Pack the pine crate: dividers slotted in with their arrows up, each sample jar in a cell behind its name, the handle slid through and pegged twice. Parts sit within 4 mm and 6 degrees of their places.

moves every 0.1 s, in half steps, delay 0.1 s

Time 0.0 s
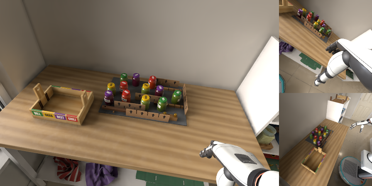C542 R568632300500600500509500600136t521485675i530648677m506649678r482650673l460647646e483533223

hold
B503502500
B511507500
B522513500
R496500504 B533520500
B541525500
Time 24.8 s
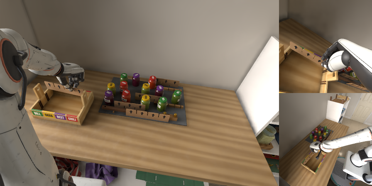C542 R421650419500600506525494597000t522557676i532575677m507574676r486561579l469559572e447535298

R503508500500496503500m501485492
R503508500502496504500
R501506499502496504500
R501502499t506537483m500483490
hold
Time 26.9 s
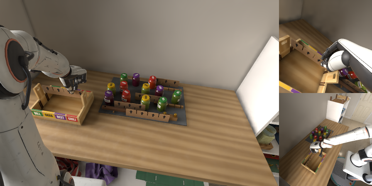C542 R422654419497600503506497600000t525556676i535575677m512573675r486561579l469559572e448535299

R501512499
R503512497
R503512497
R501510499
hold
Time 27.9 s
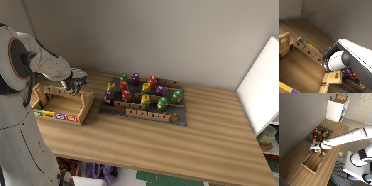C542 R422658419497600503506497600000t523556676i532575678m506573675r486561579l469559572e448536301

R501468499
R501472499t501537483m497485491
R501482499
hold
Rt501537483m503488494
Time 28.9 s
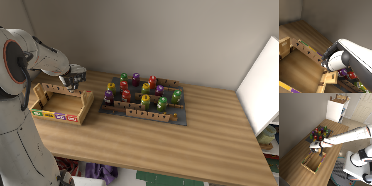C542 R422652419497600503505497600000t523556676i532575678m510573676r486561579l469559572e449535298

R499504499499496501500
R501504499
R501506499500498500500
R500508497
R500508497t498537483
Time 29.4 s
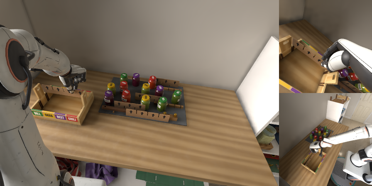C542 R421653419497600501502499600000t523556676i532575678m510573676r486561579l469559572e448535299

R501508499
R501510499
R503514497
R501514499
R501508499t497537483
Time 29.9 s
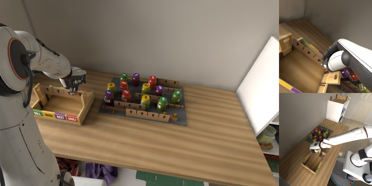C542 R421657419497600501502499600000t523556676i532575678m510573676r486561579l469559572e448536301

hold
hold
hold
R501486499
R501474499
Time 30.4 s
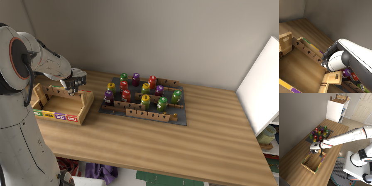C542 R421658419497600501502499600000t523556676i532575678m510573676r486561579l469559572e448536302

R501468499t496537482i497483492
R501470499
R501482499
hold
hold
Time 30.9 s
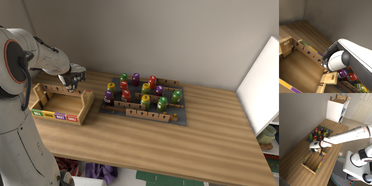C542 R421651419497600502502498600000t523556676i533575677m510573676r486561579l469559572e449535298

R499500499498502493500
R499500499498506487500
R497500500500506489500
R499502501500502494500t495537483
R499502499500500497500
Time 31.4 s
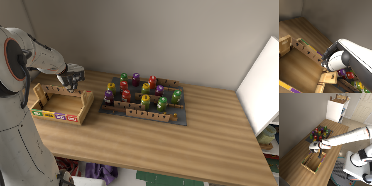C542 R421652419504600501505499600000t523556676i533575677m510573676r486561579l469559572e447536300

hold
hold
hold
R504500498
R506502497500500497500
R506506497
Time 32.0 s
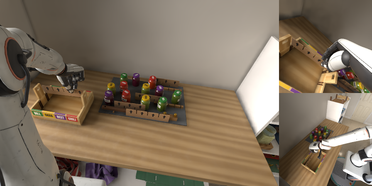C542 R421652419505600501505499600000t523556676i533575677m510573676r486561579l469559572e447536300

R501508499500500497500
R499510499t494537482i497484493m497486492
R499508499500500497500
hold
R501500499
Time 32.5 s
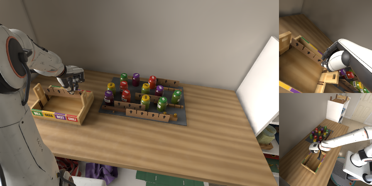C542 R421655419508600500505499600000t522556676i534575677m509573676r486561579l469559572e446536302

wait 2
R499500499
R497502497499500501500
R500506497499502504500
R504510498500500506500
R506512497502500507500t493537482
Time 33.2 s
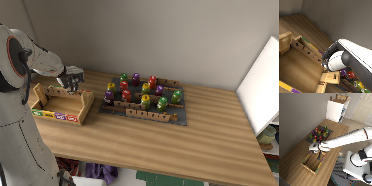C542 R421656419507600500506500600000t522556676i534575677m509573676r486561579l469559572e446536303

R506510497502500507500
R504504498
hold
hold
R503508497501500501500
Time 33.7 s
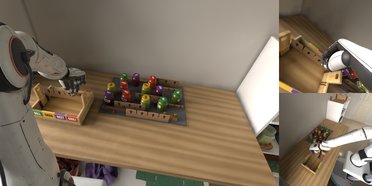C542 R421658419503600500506500600000t522556676i534575677m509573676r486561579l469559572e447536303

R503516497500500503500
R503522497500500503500
R503524500
R501526499
R501526499
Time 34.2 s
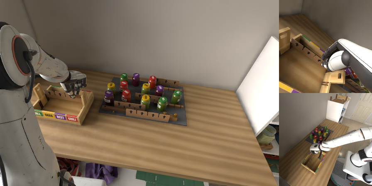C542 R421663419501600500506499600000t522556676i534575677m509573676r486561579l469559572e446537306

R503526497
R503524497
R501514499
R501502499
hold
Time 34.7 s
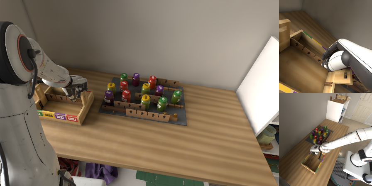C542 R421670419501600500507500600000t522556676i534575677m509573676r486561579l469559572e445539310

Rt492537482m498487492
Rt496528488i497488495m499490494
Rt497510497i499496499m500496499
Rt500499500i500501500m501500500
Rt500499500m500501500
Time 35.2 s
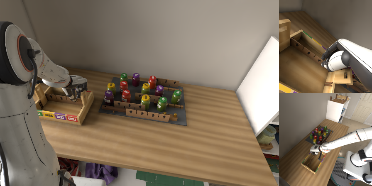C542 R421670419501600501507499600000t522556677i534575678m509574676r486561579l469559572e445538310

Rt500499499i500502499m500502499
Rt500499500i500502500m500502500
Rt499496499i500505500m500506500r500499502l500499502
Rt499495500i500505500m500506501
Rt499497500i500504500m500505501r500497508l501497507
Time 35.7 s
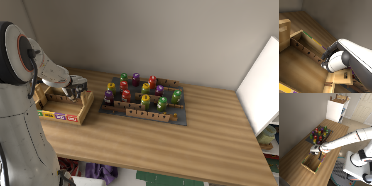C542 R421670419501600501506499600005t522552676i534579677m509578676r486561580l469559572e445538310

Rm500502502r500498505l501498504
R501494499m500501501r500496506l501498507
R501478499r500497505l501499506
R501456499
R503432497m500501500r500500503
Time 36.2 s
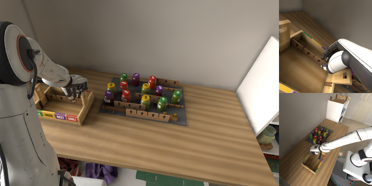C542 R421668419501600501506499600012t521549677i534583677m509583678r486556589l469555582e445538308

R504418496r500501502l500500501
R518412495
R538418492500502500500r500501502
R567438484
R591458479501502501500
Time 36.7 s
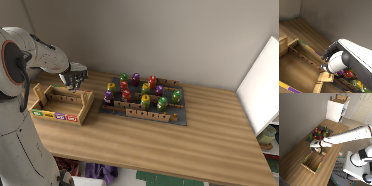C542 R426647418501600501507498600013t521549677i534583677m509584678r486556593l469555584e449535296

R604478477501502501500
R607488477501504499500
R608492475501504499500
R608492475501502499500
R608494475501502499500
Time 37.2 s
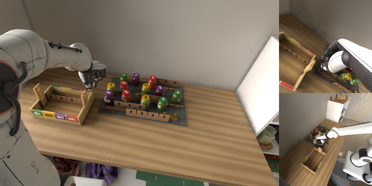C542 R452641413500600504509496599013t521549676i534583677m509584678r486557594l469555584e453533284

R608494475501504499500
R608494475503504497500
R608494475503502497500
R610494477501502499500
R608496478501504499500
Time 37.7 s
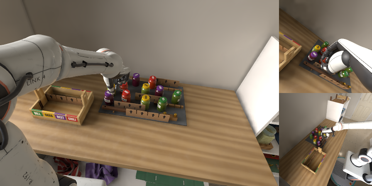C542 R482639408500600506512494599013t521549677i534583677m509584678r486557594l469555584e453533282

R605508475
R601524477501502499500
R593548480
R583566482500502497500
R570576484
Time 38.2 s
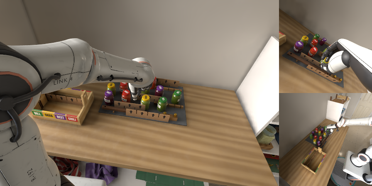C542 R510644403500600508514492599013t521549676i534583677m509584678r486557594l469555584e459534289

R556576487
R541564489
R528546491
R513522495
hold
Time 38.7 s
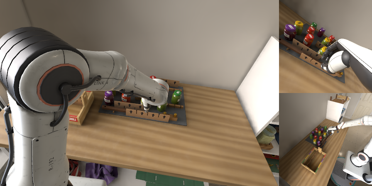C542 R525662400500600508514492599013t521549677i534583677m509584678r486557594l469555584e471537300

R499498499
R499498499501500499500
hold
hold
hold
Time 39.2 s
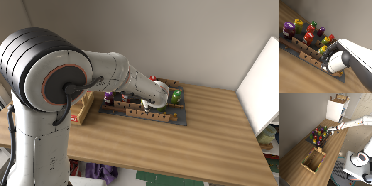C542 R525663400501600508514492599013t521549677i534583677m509584678r486557594l469555584e471538301

hold
hold
R496498499
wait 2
R500500500
hold
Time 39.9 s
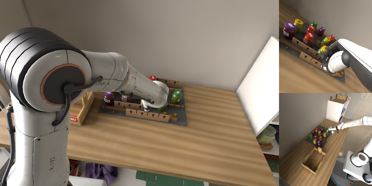C542 R525663400501600508514492599013t521549677i534583677m509584678r486557594l469555584e471537300

R499502499
R499506499
R499510499
R500514500
R499516499
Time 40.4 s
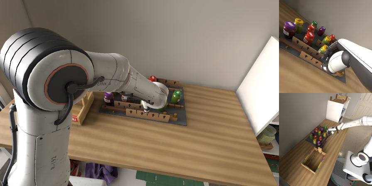C542 R525665400501600508514492599013t521549677i534583677m509584678r486557594l469555584e471538301

R499518499
R500518497
R501518499
R500514500
hold
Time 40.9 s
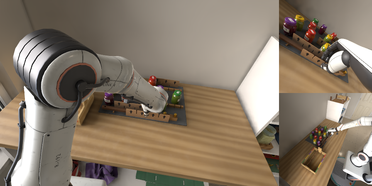C542 R525670400501600508514492599013t521549677i534583677m509584678r486557594l469555584e474539304

hold
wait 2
Rt500503500i499499500m500498500
Rt500505500i499497500m500495500
hold
Rt500504500i500497500m500495500
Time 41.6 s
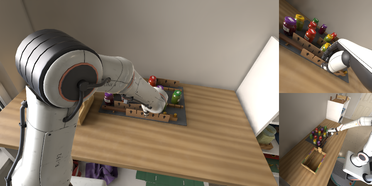C542 R525670400501600508514492599008t521552677i533582678m509582678r486557594l469555584e474539304

Rt500504500i500497500m500495500
Rt500504500i500497500m500495500
Rt500499500i500496501m500500499
Ri500496500m500501499
Rt500503499i500499500m500498499
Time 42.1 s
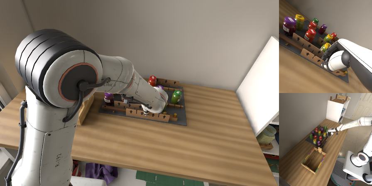C542 R525670400501600508514492599001t521555677i533577678m509577678r486557594l469555584e474539304

Rt502518494i499495497m499491497r499501498l501500499
Rt504532487i497488494m498485493r500500496l501501496
Rt505541481i496482492m498481490r500500496
R499496499r500500496l501501496
R499482499t505539482r500500496l501501497
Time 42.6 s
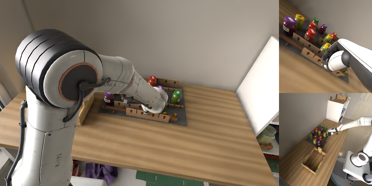C542 R525670400501600508514492599000t521557676i534576677m508575677r486557590l470556581e474539304

R499466499i495482492m500481490r500501496l501501497
R499446499t505538482r500501496l500501497
R498434496r500501496l500501497
R491430483
R479434467r499501497l500501497
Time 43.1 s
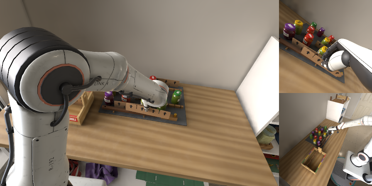C542 R525660400501600509514491599000t523558676i533576678m513575678r486558584l470558576e469537299

R463450449
R447466442r499502498l500501498
R424482459
R405490479
R397498496t502538482m495481489r500502499
